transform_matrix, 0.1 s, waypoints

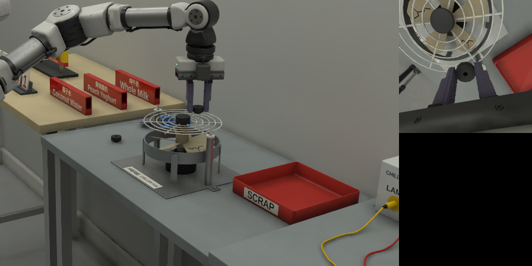R 647 -382 197, 1 0 -100, 71 -70 1, 29. Camera -665 -1216 667, 80 50 -33, 55 -84 5
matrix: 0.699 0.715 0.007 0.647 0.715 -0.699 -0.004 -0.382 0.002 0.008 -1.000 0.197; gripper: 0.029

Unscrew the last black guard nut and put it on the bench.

matrix: 0.760 0.650 -0.003 0.647 0.650 -0.760 -0.003 -0.328 -0.004 0.000 -1.000 0.204; gripper: 0.018
